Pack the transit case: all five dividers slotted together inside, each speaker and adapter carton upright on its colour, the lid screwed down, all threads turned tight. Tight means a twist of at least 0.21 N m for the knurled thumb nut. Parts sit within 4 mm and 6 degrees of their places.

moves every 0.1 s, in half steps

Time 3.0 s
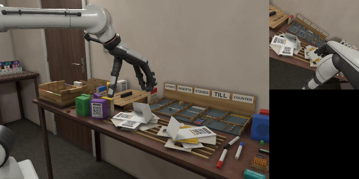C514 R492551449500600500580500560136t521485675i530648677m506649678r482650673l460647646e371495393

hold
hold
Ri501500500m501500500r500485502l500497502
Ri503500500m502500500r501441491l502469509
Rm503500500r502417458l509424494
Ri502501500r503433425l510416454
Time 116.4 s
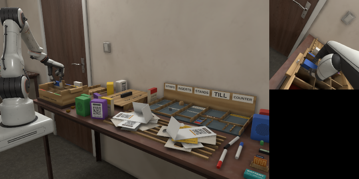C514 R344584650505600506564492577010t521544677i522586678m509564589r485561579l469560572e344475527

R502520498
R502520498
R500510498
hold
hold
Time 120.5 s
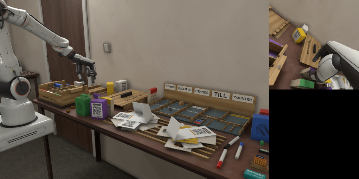C514 R422572588516598490582493557022t521536677i522597678m509562605r486557594l469556584e346469486

R576520440496510494500
R562538452496508494500
R536548470
R514544488
R502526498
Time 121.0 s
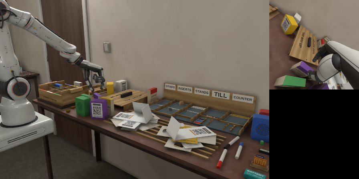C514 R435581577517598487585492553022t521536677i522597678m509562605r486557594l469556584e347469490

hold
hold
hold
hold
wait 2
R502500500
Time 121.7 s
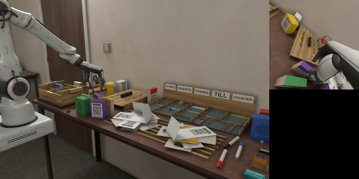C514 R435582577518597487584491553022t521536677i522597678m509562605r486557594l469556584e347469490

hold
hold
hold
R500514498
R502528498
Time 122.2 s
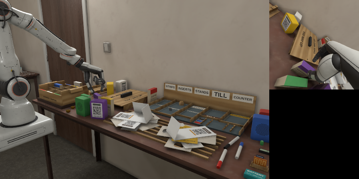C514 R436584577518597487585491553022t521536677i522597678m509562605r486557594l469556584e348468491

R502532498498500500500
R502528498
R500518498
hold
hold
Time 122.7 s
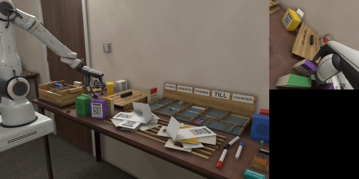C514 R436589577518597486585492553022t521536677i522597678m509562605r486557594l469556584e350468495

hold
R500500498t500506500i500496500
R498502498
R498502496500498500500t500505500i500496500
R496502496t500505500i500495500
hold
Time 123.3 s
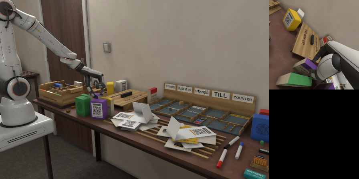C514 R435590577518597486584492553013t521543677i522592678m509562605r486557594l469556584e350468495

Rt500505500i500495500
Rt500505500i500495500
Rt500502499i500498499
Rt500505498i500495498m500500498r500500498l501500499
Rt501509497i501491497m500499495r500500496l501501496
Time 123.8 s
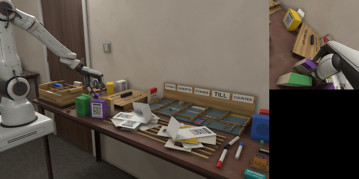C514 R435590577518597486584492553009t521545677i522589678m509562605r486557593l469556584e350468495

R500496500t501510497r500500496
R500476500m500500495r500500496l501501496
R500452498i501491498m500500495r500500496l501501497
R500426500r500501496l501501497
R496408502m500500496r500501496l500501497
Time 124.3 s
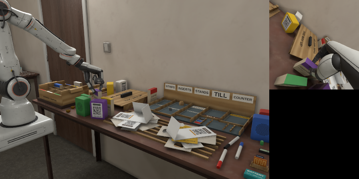C514 R435581577519597487584491553008t522546676i522588678m510561597r486557587l470557578e346469489

R488396508500498500500m500500496r500501496l500501497
R476396516500496500500
R462404528500494500500m500501496r500501496l500501497
R448416540498492502500
R436436550498488502500
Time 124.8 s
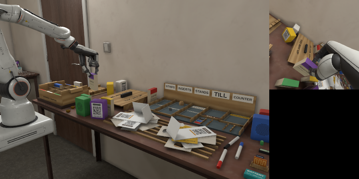C514 R427555583520597488582490557008t522546676i522588678m510563591r486559581l469559573e341470479

R424448560500486502500m499501498r499502499l500500499
R418470564500486502500
R416486566500486502500
R414496566500486502500
R416498566500486502500
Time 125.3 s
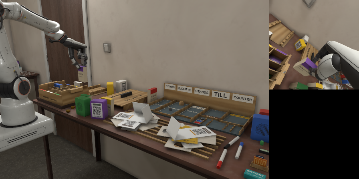C514 R405547600522597490574490567009t522546676i522588678m509564589r486560580l469559572e347470481

R416500566500484502500
R414504566500484504500
R426522558502486504500
R438538550502490502500
R464546528502494502500
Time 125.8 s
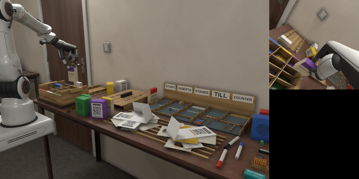C514 R384551616522597492565491575009t522546676i522588678m509564589r486560580l469559572e350468492

R484542510502496502500
R498524500
R502508498
hold
hold
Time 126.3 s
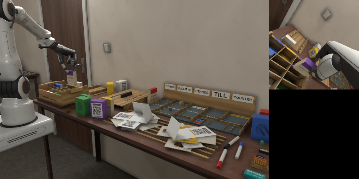C514 R382557618522597493564491576009t522546676i522588678m509564589r486560580l469559572e350468494

R500512496502496500500
R500530494
R502550494500498500500
R502564498500498500500
R502572500
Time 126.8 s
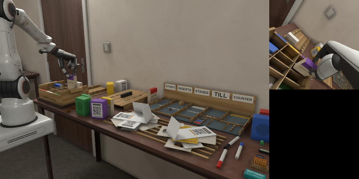C514 R382567618522597494562491578009t522546676i522588678m509564589r486560580l469559572e350468496

R502572498
R500562498
R500556498
R500542498
R502528498
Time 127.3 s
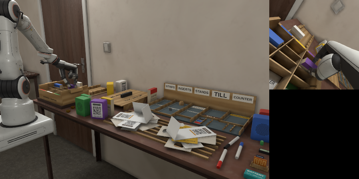C514 R382584618522597494562491578009t522546676i522588678m509564589r486560580l469559572e351469504

R502522498t500509498r500501499
R500520498
R500512498
hold
hold
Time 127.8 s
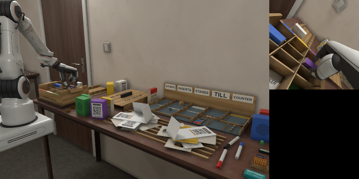C514 R382589618522597494562491578009t521546676i522588678m509564589r486561579l469559572e351469507

Rt500507498i501493498
R502496498t500502499i500498499
Rt500499500i500501500
R500494498t500499500i500501500
R500486498t500498500i500502500
R500476498
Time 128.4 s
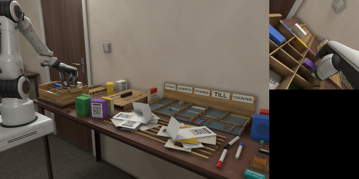C514 R383587618522597494562490578012t521544676i522590678m509564589r486561579l469559572e351469506

R500470498
R502470498m500500503r500499502l500499502
R502480498t501499500m500498510r500497509l501497508
Ri500499500m500499507r500498506l501498505
Rm500497507r500499504l501498508
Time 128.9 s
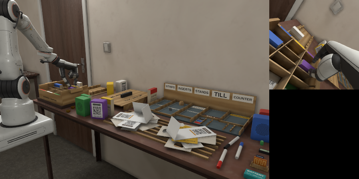C514 R383582618522597494562491578013t521542676i522592678m509562596r486558586l469557578e351469503

Rm500498506r500500503l501499506
R500494498t500496500i500503500
R502478496500498500500t500491500i500509500m500500503r500500503
R506462490500494502500t500486500i500513500m500501502r500500503
R516468478498482504500t500484500i499516500m500501502r500500503
